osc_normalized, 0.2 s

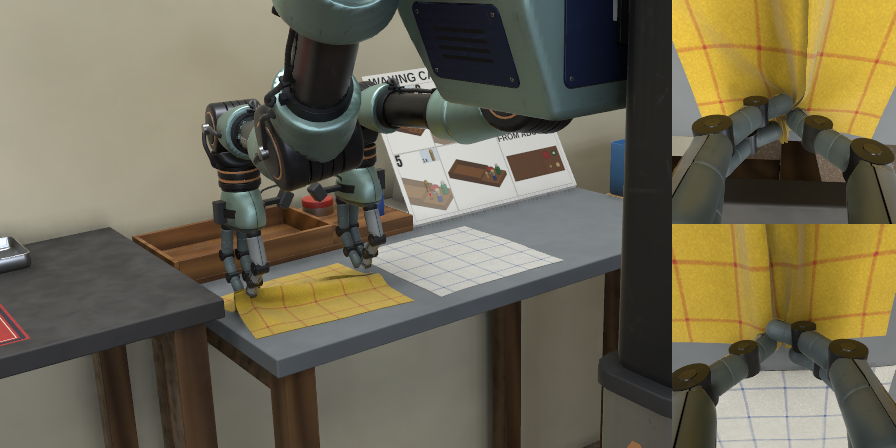R 609 -95 42, 1 0 -100, 100 2 1, 0, tips 0 -14 144, 12 -5 144, -12 11 145. L 606 101 43, 1 0 -100, -100 -1 -1, 0, tips 0 10 145, 12 -2 147, -12 -9 145. Base. Camera -564 631 510, 83 -48 -29, -52 -85 -5

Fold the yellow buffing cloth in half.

[0.001, 0.000, 0.044, 0.000, 0.000, 0.000, 0.97, 0.000, 0.002, 0.017, 0.000, 0.037, 0.016, 0.000, -0.014, 0.013, -0.005, 0.001, 0.046, 0.000, 0.000, 0.000, 1.00, 0.000, 0.000, 0.000, 0.000, 0.008, -0.003, 0.000, 0.011, 0.000, 0.000, 0.000, 0.000]
